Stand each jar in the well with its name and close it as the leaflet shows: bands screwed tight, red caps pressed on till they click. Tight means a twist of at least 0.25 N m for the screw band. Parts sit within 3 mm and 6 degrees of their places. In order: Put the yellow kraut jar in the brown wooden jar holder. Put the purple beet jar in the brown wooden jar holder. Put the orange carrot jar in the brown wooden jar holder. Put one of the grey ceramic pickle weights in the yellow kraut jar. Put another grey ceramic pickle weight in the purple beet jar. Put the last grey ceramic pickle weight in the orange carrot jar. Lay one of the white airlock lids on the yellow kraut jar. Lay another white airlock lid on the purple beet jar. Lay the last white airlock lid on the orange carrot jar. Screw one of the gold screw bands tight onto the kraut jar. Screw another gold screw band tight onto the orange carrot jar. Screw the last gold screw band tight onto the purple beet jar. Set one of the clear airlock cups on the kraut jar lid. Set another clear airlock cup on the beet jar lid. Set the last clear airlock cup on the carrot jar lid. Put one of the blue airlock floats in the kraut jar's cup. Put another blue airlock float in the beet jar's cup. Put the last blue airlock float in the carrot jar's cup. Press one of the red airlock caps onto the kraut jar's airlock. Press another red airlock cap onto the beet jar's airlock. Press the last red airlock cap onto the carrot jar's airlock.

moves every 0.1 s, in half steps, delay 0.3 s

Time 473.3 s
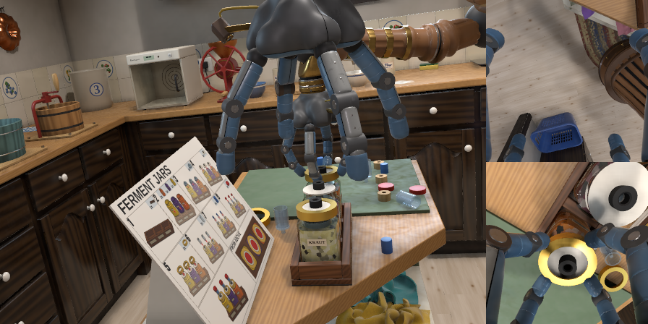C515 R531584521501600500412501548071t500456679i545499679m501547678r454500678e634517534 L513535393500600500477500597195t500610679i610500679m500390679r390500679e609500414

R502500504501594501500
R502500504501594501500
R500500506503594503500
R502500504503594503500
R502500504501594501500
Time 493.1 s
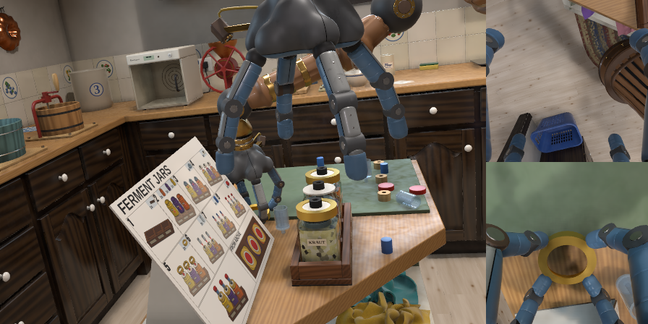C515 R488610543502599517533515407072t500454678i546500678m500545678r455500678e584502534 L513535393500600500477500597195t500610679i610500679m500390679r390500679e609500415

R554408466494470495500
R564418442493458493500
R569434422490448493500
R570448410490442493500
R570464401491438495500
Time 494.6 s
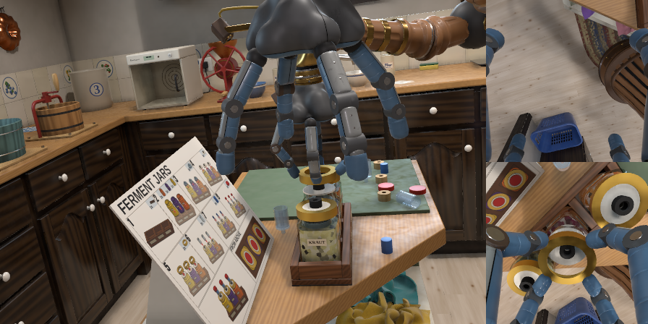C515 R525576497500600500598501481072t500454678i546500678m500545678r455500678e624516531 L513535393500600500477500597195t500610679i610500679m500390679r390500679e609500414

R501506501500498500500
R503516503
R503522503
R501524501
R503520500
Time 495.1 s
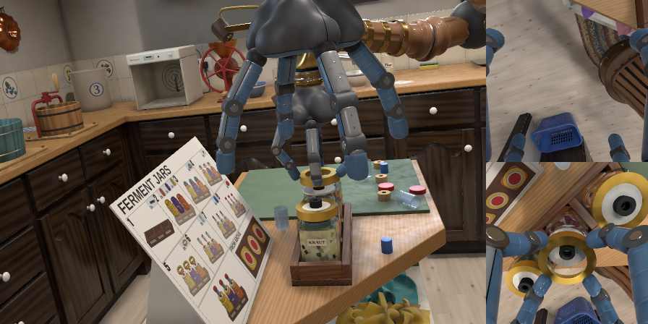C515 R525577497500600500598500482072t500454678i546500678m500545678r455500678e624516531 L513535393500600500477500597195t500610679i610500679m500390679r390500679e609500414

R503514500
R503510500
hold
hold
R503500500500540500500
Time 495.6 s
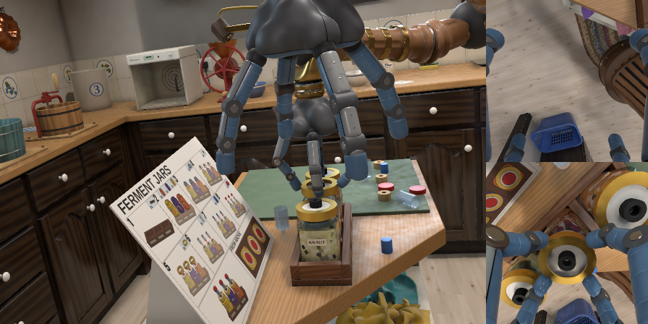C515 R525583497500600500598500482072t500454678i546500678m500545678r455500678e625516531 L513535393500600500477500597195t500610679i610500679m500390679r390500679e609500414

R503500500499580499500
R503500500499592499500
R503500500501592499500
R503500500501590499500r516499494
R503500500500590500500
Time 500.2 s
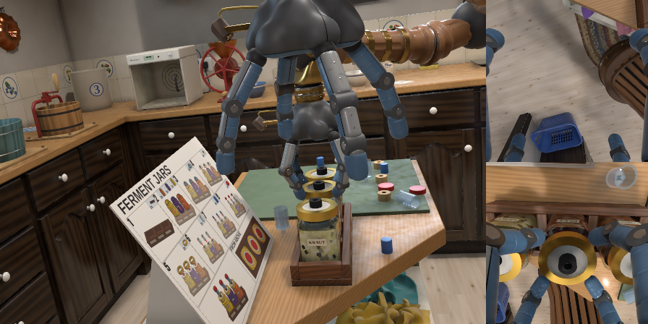C515 R525585497500600499583500556085t500448679i552500678m500552679r449500678e625516530 L513535393500600500477500597195t500610679i610500679m500390679r390500679e609500414

R501468499501488501500
R501480499501452501500
R503494500500420500500
R501498501500408500500
R501498501500406500500
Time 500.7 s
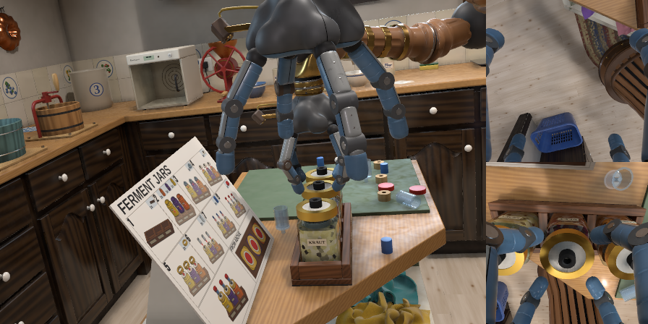C515 R525581497500600500581500559087t500447679i554500678m500553679r447500678e625516530 L513535393500600500477500597195t500610679i610500679m500390679r390500679e609500414

R503498500500408500500
R503498500500408500500
R503500500500408500500
R501500499500408500500
R500498500500408500500
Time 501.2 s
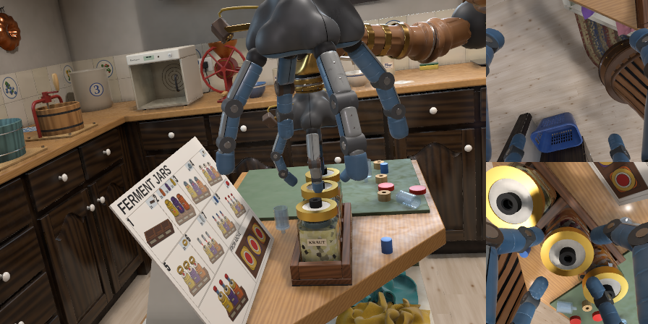C515 R525580497500600500509500600087t500447679i554500678m500553679r447500678e625516530 L513535393500600500477500597195t500610679i610500679m500390679r390500679e609500414

R501498501500408500500
R501498501500408500500
R503498500500408500500
R503498500500408500500
R503500500500408500500
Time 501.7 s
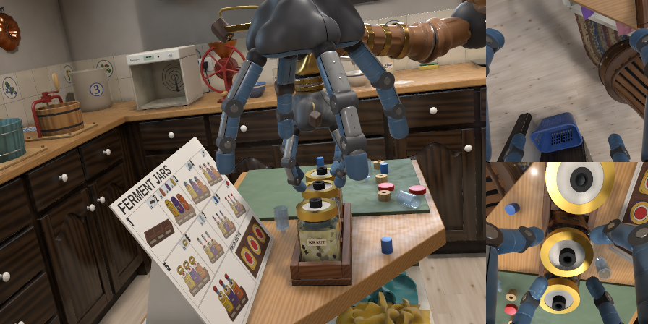C515 R525580497500600500428500569087t500447679i554500678m500553679r447500678e625516530 L513535393500600500477500597195t500610679i610500679m500390679r390500679e609500414

R503500500500408500500
R501498501500408500500
R501498501500406500500
R501498499500406500500
R503498500500408500500
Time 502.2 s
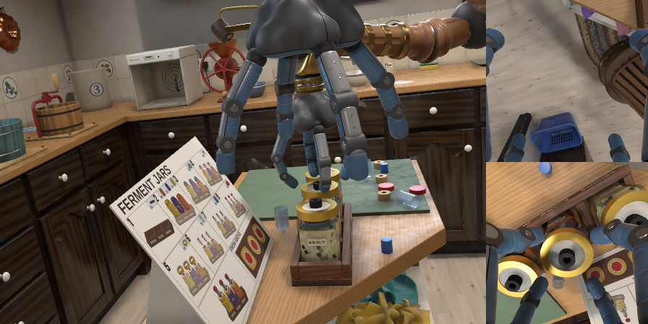C515 R525580497500600500401500486087t500447679i554500678m500553679r447500678e625516530 L513535393500600500477500597195t500610679i610500679m500390679r390500679e609500414

R503498500500408500500
R501498501500408500500
R501498501500408500500
R503500500500408500500
R503500500499408501500
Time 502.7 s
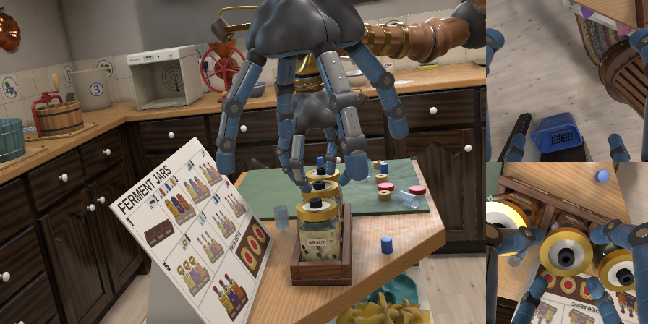C515 R525580497500600500450500414087t500447679i554500678m500553679r447500678e625516530 L513535393500600500477500597195t500610679i610500679m500390679r390500679e609500414

R503498500499408501500
R503498500501408501500
R503498500501408501500
R503506500500432500500
R501518501500472500500
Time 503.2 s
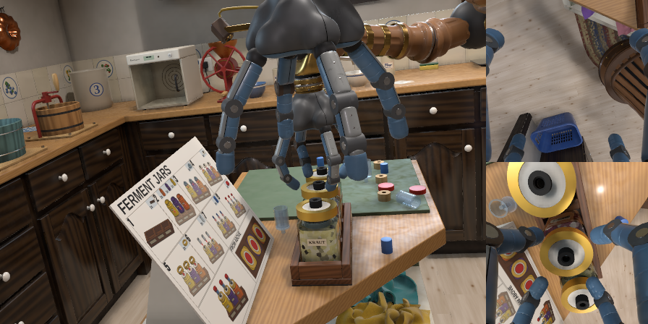C515 R525580497500600499536499407087t500447679i554500678m500553679r447500678e625516531 L513535393500600500477500597195t500610679i610500679m500390679r390500679e609500414

R500522500
R503516500
R503508500
R503502500499500501500
hold
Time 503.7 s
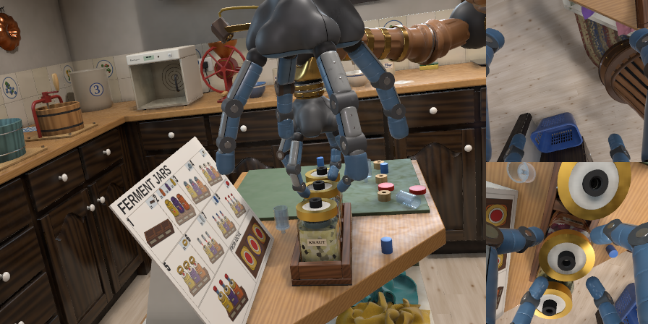C515 R525583497501600500576500435087t500447679i554500678m500553679r447500678e624516531 L513535393500600500477500597195t500610679i610500679m500390679r390500679e609500414

hold
hold
R501500501
Rt500503500i497500500m500497500r502500500
Rt500504500i496500500m500495500r504500500
Rt500504500
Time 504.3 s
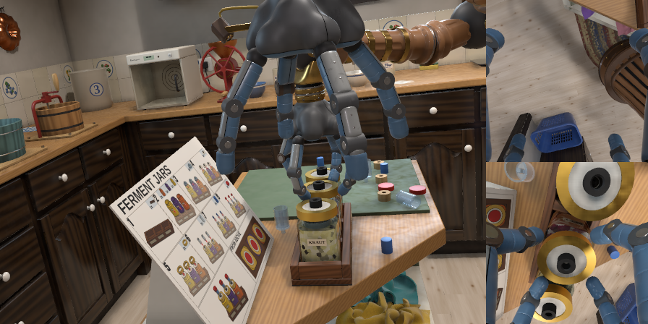C515 R525584497500600500576500435087t500447679i554500678m500553679r447500678e625516531 L513535393500600500477500597195t500610679i610500679m500390679r390500679e609500414

Rt500504500i496500500m500495500r504500500
Rt500504500i496500500m500495500r504500500
Rt500504500i496500500
Rt500499500i496500500m500499500r504500500
Rt500501500i499500500m500498500r501500500
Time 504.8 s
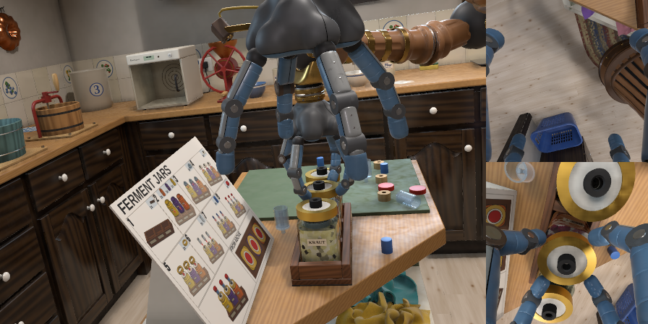C515 R525585497500600500576500435078t500451678i550500678m500549679r451500678e625516531 L513535393500600500477500597195t500610679i610500679m500390679r390500679e609500414

Rt500506498i492500498m500491497r507500498
Rt500512497i486500496m500484495r514500496
R503498500500510500500t500513496i482500494m500482494r517500494
R503498500500544500500
R503498500500576500500
R503496500500590500500
R503496500500594500500
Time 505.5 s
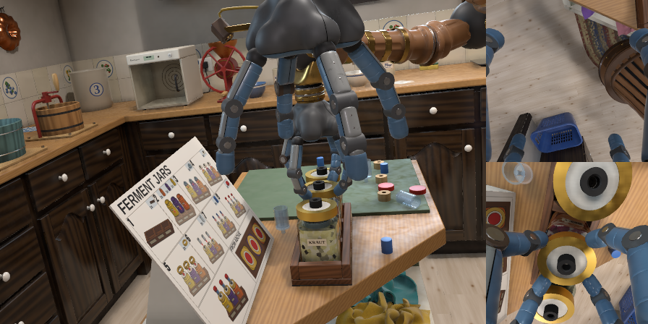C515 R525585497500600500570500429072t500454679i546499678m500545678r454500678e625516531 L513535393500600500477500597195t500610679i610500679m500390679r390500679e609500414

R503498500500594500500
R501498501500592500500
R503496500500592500500
R503496500499594499500
R503496500499594499500
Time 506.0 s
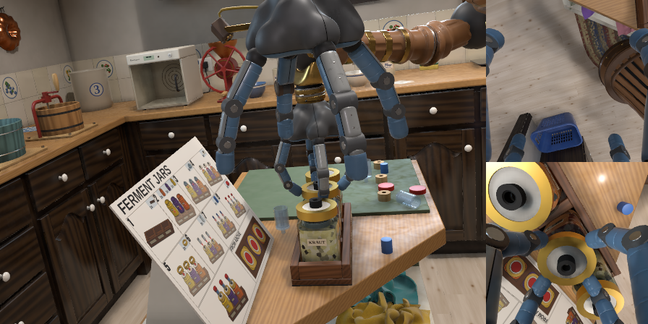C515 R525585497500600500491500400072t500454679i546499678m500545678r454500678e625516531 L513535393500600500477500597195t500610679i610500679m500390679r390500679e609500414

R503496500500592500500
R503496500500592500500
R503496500500592500500
R501496499500592500500
R501496499499592499500
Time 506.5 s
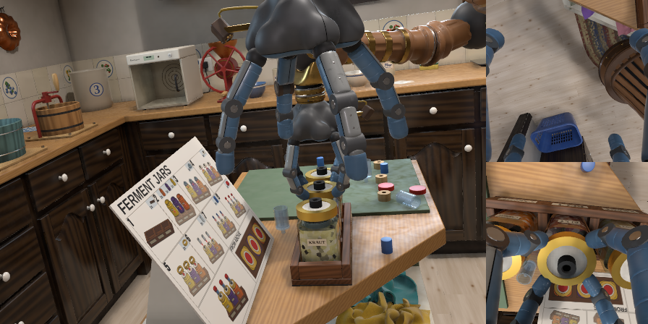C515 R525585497500600500416500446072t500454679i546500678m500545678r454500678e625516530 L513535393500600500477500597195t500610679i610500679m500390679r390500679e609500415

R503496500499594499500
R503496500500594500500
R503496500500592500500
R503496500500592500500
R503496500500592500500
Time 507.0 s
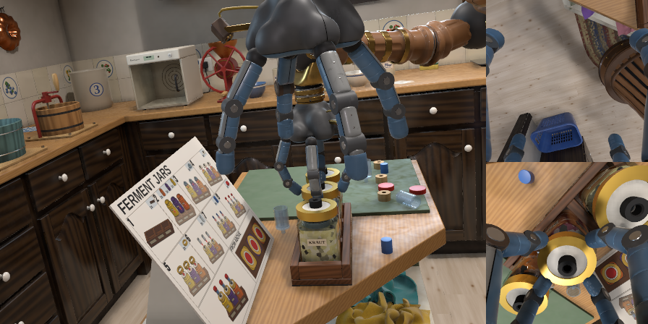C515 R525585497500600500405500532072t500454679i546499678m501545678r455500678e625516530 L513535393500600500477500597195t500610679i610500679m500390679r390500679e609500415

R503496500500592500500
R503496500500594500500
R503496500500594500500
R503496500500592500500i484502494m498483494r515499495
R501496501500592500500
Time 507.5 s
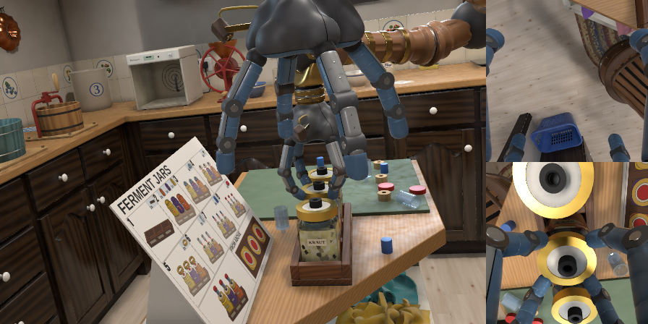C515 R525585497500600500466500594072t500454679i546499678m501545678r455500678e625516530 L513535393500600500477500597195t500610679i610500679m500390679r390500679e609500415

R501496501500592500500
R504496501500594500500
R503496500499596501500t500512496i484508494m492483494r515493495
R503496500499576501500i485509495m488484495r516486495
R503498500500538500500
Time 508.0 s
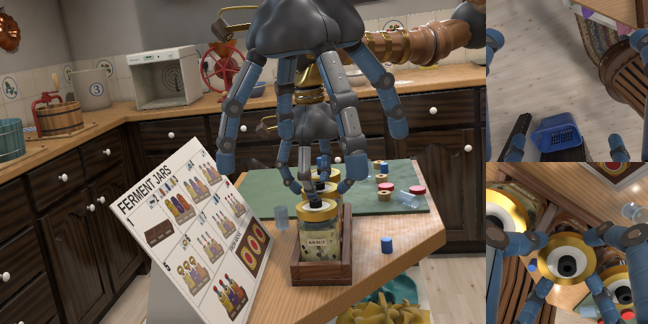C515 R525586497500600500551500586071t500454679i545495678m507545678r454507678e625516530 L513535393500600500477500597195t500610679i610500679m500390679r390500679e609500414

Ri485510495m488484494r516486494
hold
hold
Rt500506498i493504498m496491498r508496498
Rt500501500i500499500m501500500r500501500
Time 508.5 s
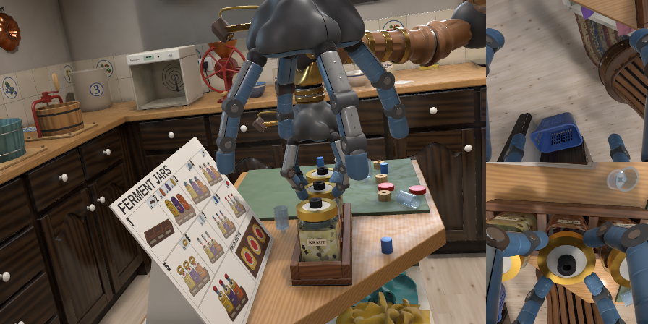C515 R525585497500600500581500558071t500454679i545496678m503545678r454503678e625516530 L513535393500600500477500597195t500610679i610500679m500390679r390500679e609500414

Rt500499500i501499500m501501500r499501500
Rt500498500i501500500m500502500r498500500
Rt500498500i502501500m499502500r498499500
Rt500497500i503501500m499502500r497499500
Rt500494500i508502500m498508500r493499500
Rt500494500i507502501m498507500r494498501
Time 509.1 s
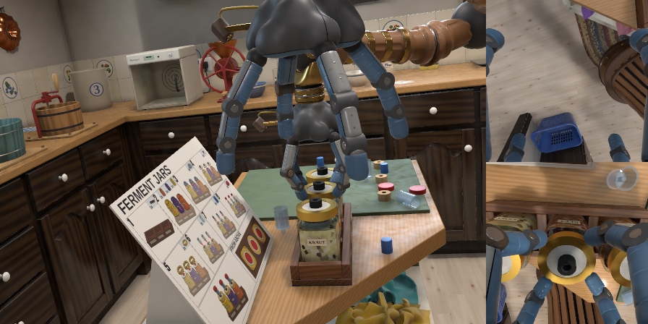C515 R525585497500600500582500557075t500452679i547496678m504547679r453504678e625516530 L513535393500600500477500597195t500610679i610500679m500390679r390500679e609500414

Ri505503501m497506500
hold
R503492500r499499500
R503482500i501501500
R501476501
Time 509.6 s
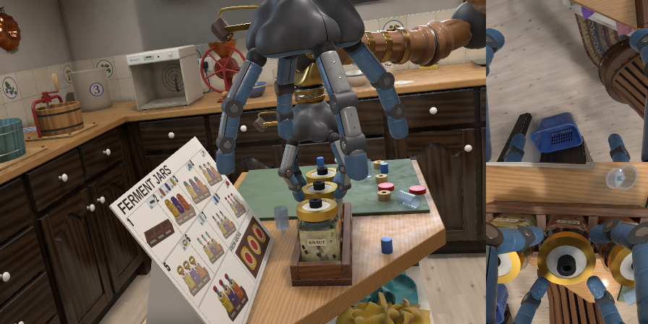C515 R525585497500600500583500556089t500445679i554498679m502554679r446501679e625516530 L513535393500600500477500597195t500610679i610500679m500390679r390500679e609500414

R500474500
R501480501
R503490500
hold
hold
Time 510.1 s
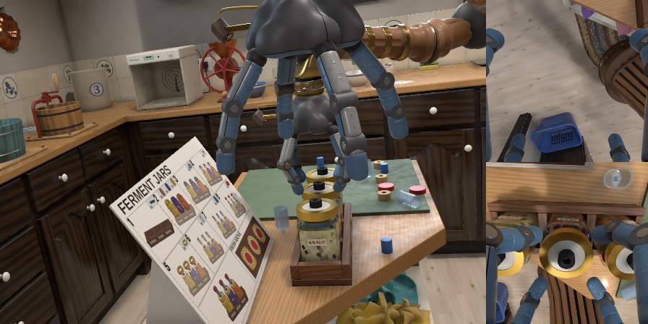C515 R525581497500600500583500556091t500445679i555500679m500555679r445500679e625516530 L513535393500600500477500597195t500610679i610500679m500390679r390500679e609500414

hold
R505488510500502500500
R511478524500504500500
R523470546500510500500
R535466565500516500500
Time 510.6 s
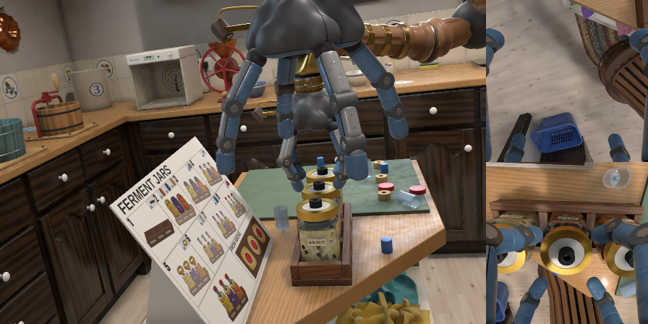C515 R526580497500600500583500556091t500445679i555500679m500555679r445500679e625516530 L513535393500600500477500597195t500610679i610500679m500390679r390500679e609500414

R545484575500518500500
R549506573500518500500
R539512555500512500500
R524510533501506499500
R512506514
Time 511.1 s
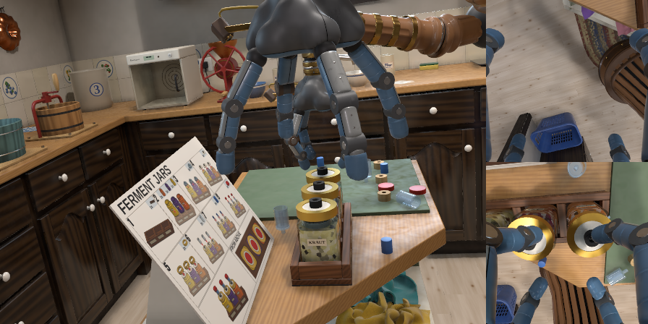C515 R534574512500600499589501545091t500445679i556500679m500555679r445500679e634517534 L513535393500600500477500597195t500610679i610500679m500390679r390500679e609500414

hold
hold
hold
Ri501500500m500501500r499500500
Rt500492502i512500502m500508502r487500502
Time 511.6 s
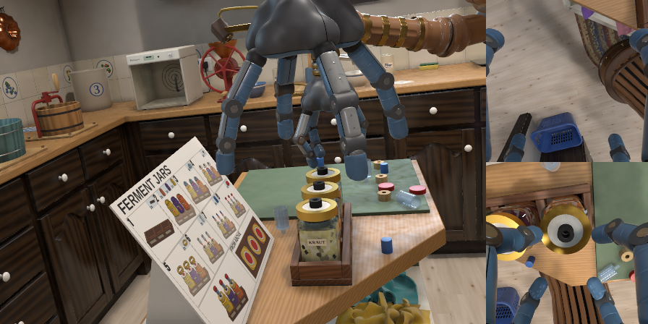C515 R538576519500600500591500541091t500445679i556500679m500555679r445500679e641517536 L513535393500600500477500597195t500610679i610500679m500390679r390500679e609500414

Rt500478504i537500503m500526504r462500503
Rt500457502i572500490m500541502r428500490
Rt500456499i570500484m500541499r431500483
Rt500468496i554500477m500532496r451500481
Rr475500485
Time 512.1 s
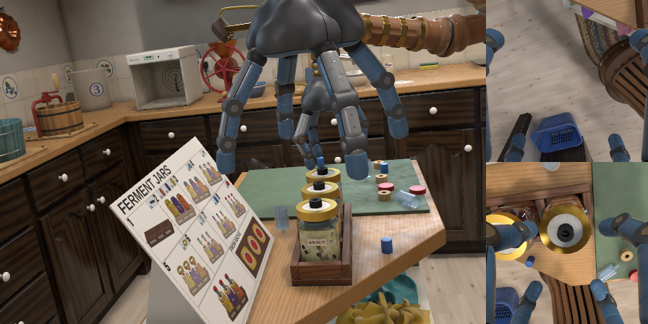C515 R538576519500600500591500541120t500431682i577500682m500570682r423500683e641517536 L513535393500600500477500597195t500610679i610500679m500390679r390500679e609500414

Rt500494498i511500490r485500489
Ri508500493
Rt500499500i505500496
Rt500507500i505500495m500498500
Rt500514500m500492500
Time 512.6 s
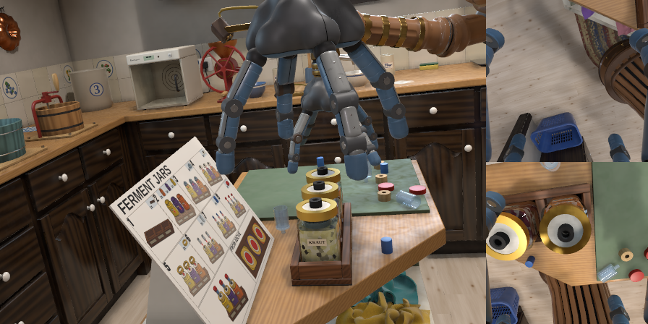C515 R538576519500600500591500541195t500390679i640500663m500609679r356500660e641517536 L513535393500600500477500597195t500610679i610500679m500390679r390500679e609500414

Rm500489500
Rt500509500m500489500
Rt500506500m500490500
Rm500490500
Rt500505500m500490500
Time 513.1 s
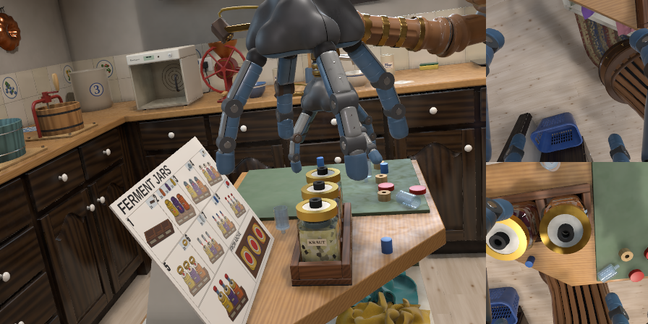C515 R538576519500600500591500541177t500403679i645500658m500600679r353500657e641517536 L513535393500600500477500597195t500610679i610500679m500390679r390500679e609500414

Rt500506500m500490500
Rt500507500m500490500
Rt500507500m500489500
Rt500507500m500489500
Rt500507500m500489500
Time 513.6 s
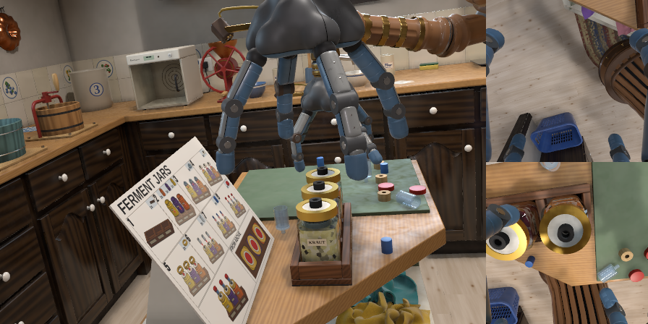C515 R538576519500600500591500541154t500412679i646500657m500585679r353500657e641517536 L513535393500600500477500597195t500610679i610500679m500390679r390500679e609500414

Rt500508500m500489500
Rt500508500m500489500
Rt500508500m500488500
Rt500507500m500488500
Rt500510500m500487500
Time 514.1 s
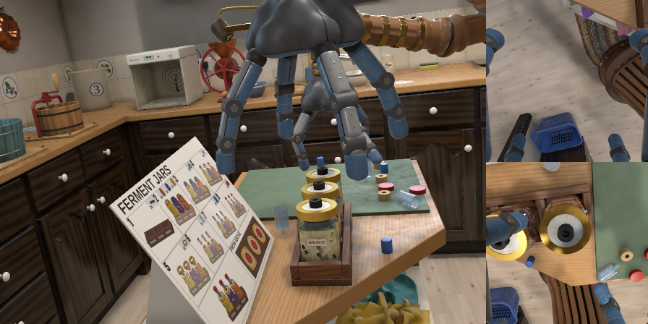C515 R538576519500600500591500541127t500423679i646500657m500569679r353500657e641517536 L513535393500600500477500597195t500610679i610500679m500390679r390500679e609500414

Rt500512500m500487500
Rt500512500m500487500
Rt500512500m500487500
Rt500513500m500487500
Rt500513499m500493499
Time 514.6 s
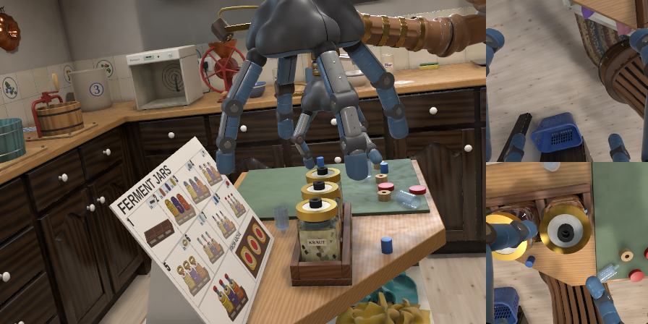C515 R538576519500600500591500541094t500438679i646500657m500551679r353500657e641517536 L513535393500600500477500597195t500610679i610500679m500390679r390500679e609500414

Rt500513499m500493499
Rt500513500
Rt500500499
Rt500503499i498500503m500491498r502500502
Rt500503500i501500500m500499500r501500500
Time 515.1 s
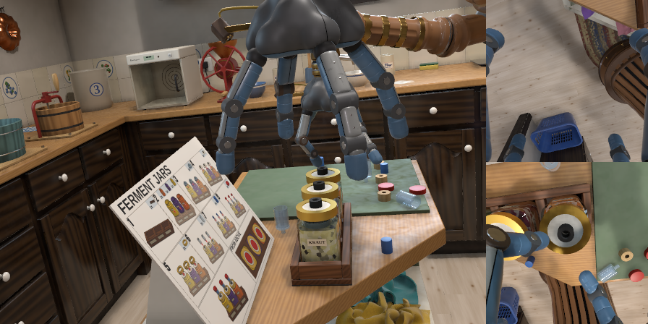C515 R538576519500600500591500541060t500457678i646500657m500537679r353500657e641517536 L513535393500600500477500597195t500610679i610500679m500390679r390500679e609500414

Rt500503501
Rt500503501i501500499
Rt500501500i499500501m500499500
R506498500t500505498i496500503m500492497r498500498
R518496498t500501500i499500500m500499500r495500495
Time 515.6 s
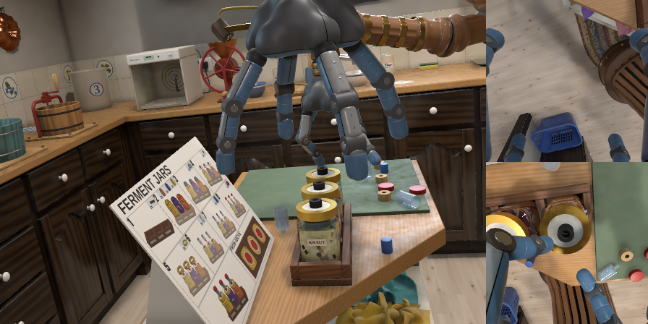C515 R538576519500600500591500541051t500462679i647500657m500533678r358500661e641517536 L513535393500600500477500597195t500610679i610500679m500390679r390500679e609500414

R537494496499496501500t500501500i501500499m500503501r495500496
R565494495499492501500r492500493
R592502495500492500500r495500496
R604526509r496500497
R604550526
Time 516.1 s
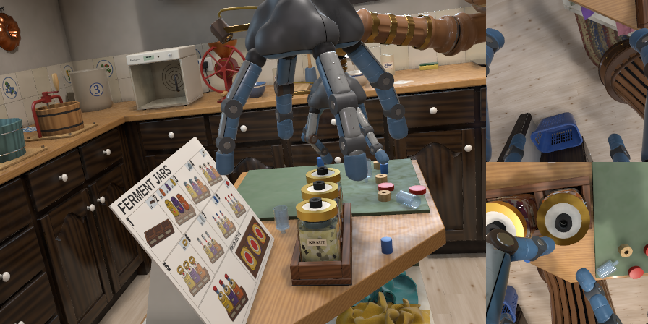C515 R544575518500600499590501543048t500465678i645500658m500532678r359500662e645517537 L513535393500600500477500597195t500610679i610500679m500390679r390500679e609500414

R597566533500502500500
R591574538500504500500
R582574538500506500500
R571566536500506500500
R550550525500504500500e541486486
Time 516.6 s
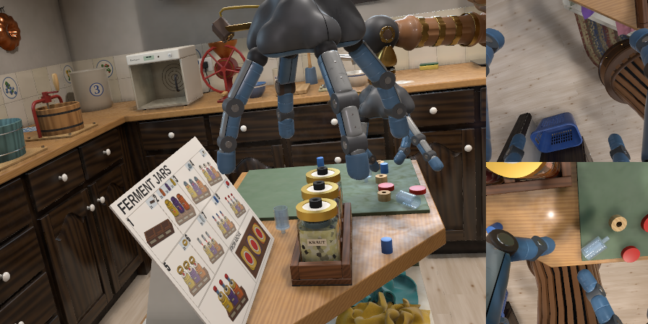C515 R571587523500600500589500545050t500465678i646500657m500534679r355500658e671513544 L513535393500600500477500597195t500610679i610500679m500390679r390500679e609500414

R530532514e524492471
R514514505e509498478
hold
hold
hold
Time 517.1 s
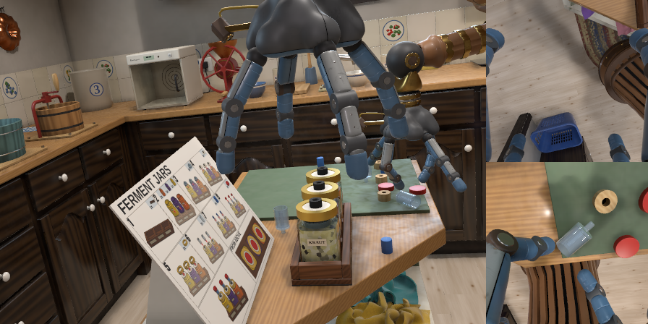C515 R585601531500600500591500542050t500465678i646500657m500534679r355500658e686508542 L513535393500600500477500597195t500610679i610500679m500390679r390500679e609500414

hold
hold
R501504499
R500512497e494502483
R500524497e493504472
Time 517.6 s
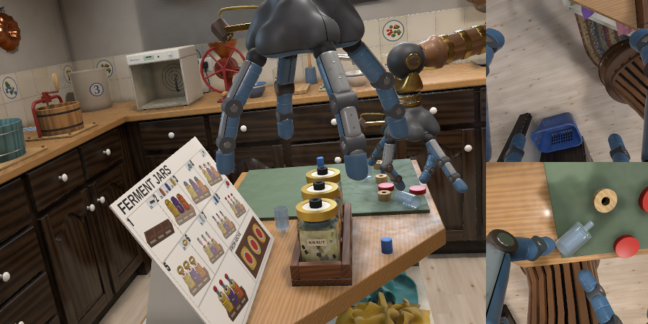C515 R585601531500600500591500542050t500465678i646500657m500534679r355500658e686508541 L513535393500600500477500597195t500610679i610500679m500390679r390500679e609500414

R501534499e491506481
R501536499
R501534501
R501526501
R501516501
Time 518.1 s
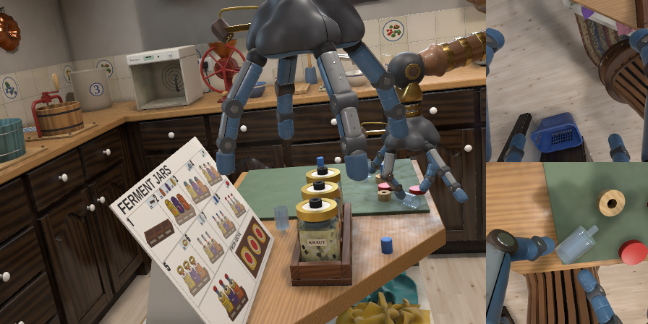C515 R584608530500600500591500542050t500465678i646500657m500534679r355500658e685509538 L513535393500600500477500597195t500610679i610500679m500390679r390500679e609500414

R503508500
hold
hold
hold
Rt500504500m500495500
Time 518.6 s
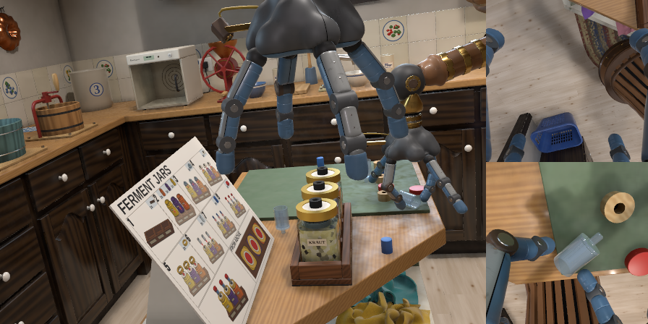C515 R584613530500600500591500542050t500465678i646500657m500534679r355500658e683509537 L513535393500600500477500597195t500610679i610500679m500390679r390500679e609500414

hold
Rt500504500m500495500
Rt500504501m500495500
Rt500504500m500495500
Rt500504500m500495500
Rt500505500m500495500
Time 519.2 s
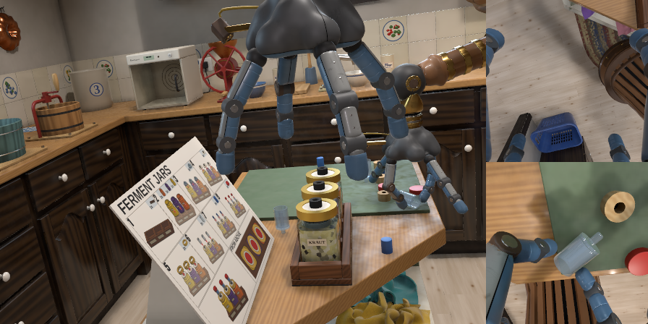C515 R584613530500600500591500542041t500469678i646500657m500530679r355500658e683509537 L513535393500600500477500597195t500610679i610500679m500390679r390500679e609500414

Rt500505500m500495500
Rt500502500m500494500
Rt500500499i498500502m500498499r500499500
Ri497500503r501500500
Ri496500503r501500501
Ri498500502
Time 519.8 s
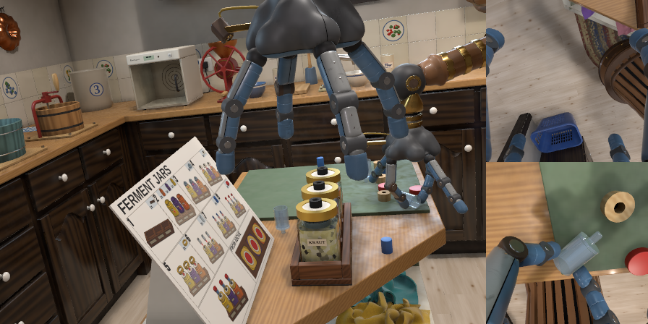C515 R584613530500600500591500542030t500475679i646500657m500524680r355500658e683509537 L513535393500600500477500597195t500610679i610500679m500390679r390500679e609500414

hold
Ri499500501r499500499
R501494501i499500500
R501484501
R501476499i499500500
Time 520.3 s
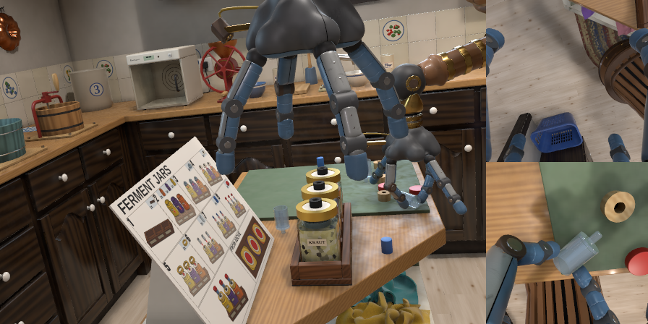C515 R584613530500600500591500542031t500474679i644500660m500524679r357500660e683509537 L513535393500600500477500597195t500610679i610500679m500390679r390500679e609500414

R501470499r501500501
R503468500
R501468501
R500470500r500500499
R501470499r499500499
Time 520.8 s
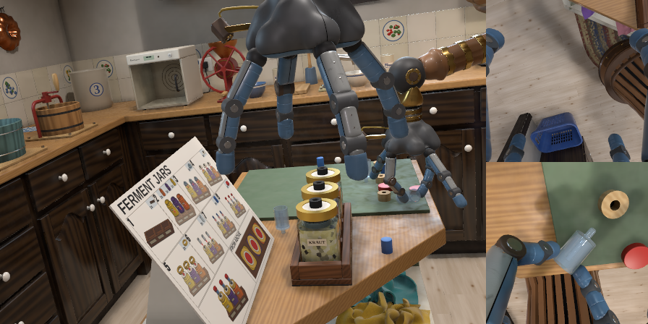C515 R584608530500600500591500542031t500474679i641500661m500524679r357500660e685509537 L513535393500600500477500597195t500610679i610500679m500390679r390500679e609500414

R503470500
R501474501r501500501
R503482500
hold
R501498501t500501500
